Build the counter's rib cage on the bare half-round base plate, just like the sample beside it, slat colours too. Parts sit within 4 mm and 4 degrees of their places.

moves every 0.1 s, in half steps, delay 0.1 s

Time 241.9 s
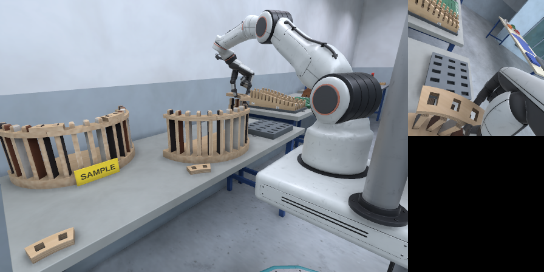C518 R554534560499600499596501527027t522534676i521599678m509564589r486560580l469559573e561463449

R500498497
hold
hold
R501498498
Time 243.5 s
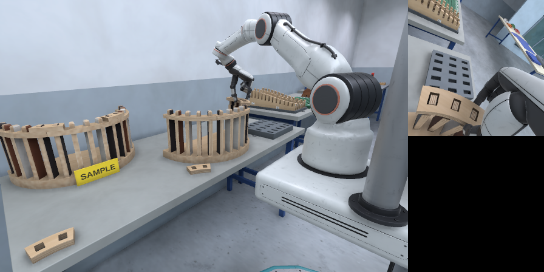C518 R554541560500600500597500526027t522534676i521599678m509564589r486560580l469559573e561465450

hold
hold
hold
R499496494
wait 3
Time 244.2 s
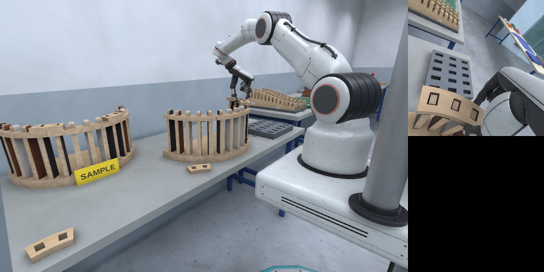C518 R554541560500600500597500526027t522534676i521600678m509564589r486560580l469559573e561464449

R500500500
R500504500
R500512500
R500516497
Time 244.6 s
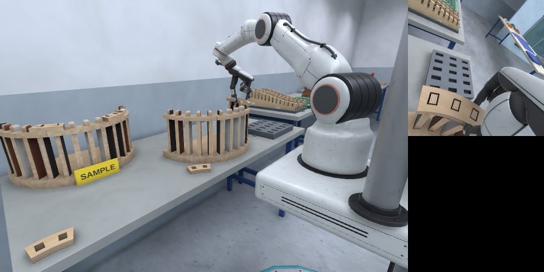C518 R554542560500600500597500526027t522534676i521600678m509564589r486560580l469559573e561465450

R500520497
R501520496
R501516496
R501510496
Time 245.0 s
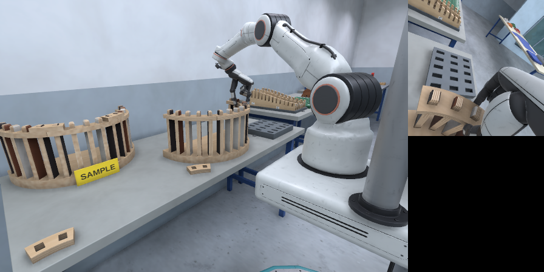C518 R554547560500600499597500526027t522534676i521600678m509564589r486560580l469559573e561466450

hold
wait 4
Rt501507499i501494499
R501498496t499500500i500499500
R501496496t500499500i500501500
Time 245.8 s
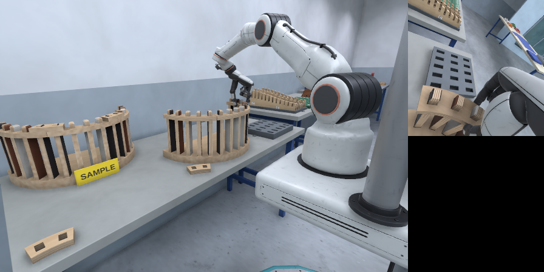C518 R554547560500600500597500526027t522533676i521600678m509564589r486560580l469559573e561466450

R501494498t500498500i500501500
Rt500498500i500502500
R501494498t500497500i500502500
Rt500494500i500506500m500499506r500499502l500499502
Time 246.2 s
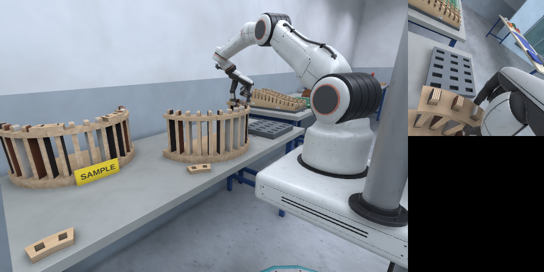C518 R554547560500600500597500526031t522531677i521603678m509564589r486560580l469559573e561465450

Rm500499508r500497509l501497508
Rt500496500m500499508l500499506
Rm499500508r500499504l500499503
R500494497m499499508r500500503l500500502
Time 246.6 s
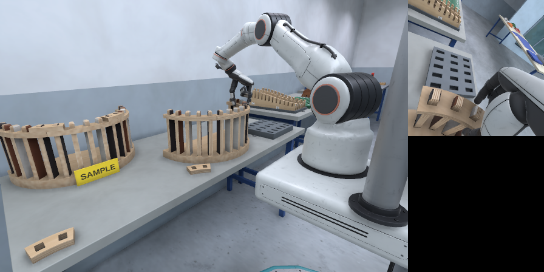C518 R554547560500600500597500526038t521525677i521608678m509562598r486557588l469557579e561465450

R500480497r500500503l501500502
R500462497m500500503l501500502
R499442492500498500500r500500503l501500502
R493434483500494500500t500499500i501501500m500500501r500500503l500500502
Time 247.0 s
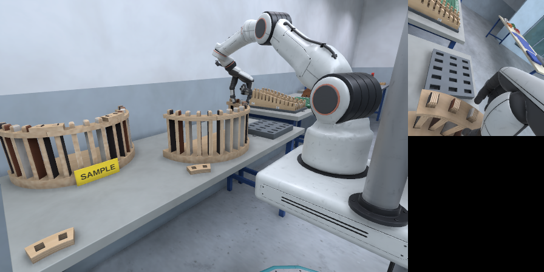C518 R554541559500600500596500526039t522525677i521608678m509562605r486557591l469557581e561464449

R481446465500486500500l500500502
R470468445500478500500l500499502
R460486428501470498500l501499501
R454494416501466498500l501499501
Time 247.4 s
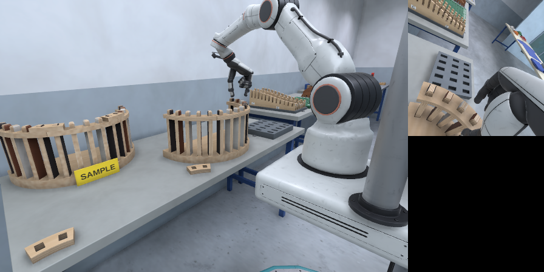C518 R549532551500600500592500539040t522524677i522609678m508562605r486557594l469556584e562454441

R452498412500464500500
R452500412500462500500
R450500411500462500500
R450498411499464502500
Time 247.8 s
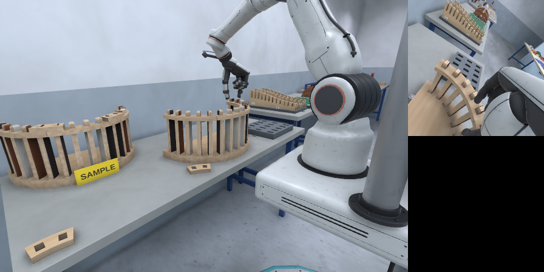C518 R537531532501600501577499564040t522524677i522609678m508562605r486557594l470555584e564439422

R452498415497464500500
R452500415497464500500
R451500414499462502500
R452498415499462502500
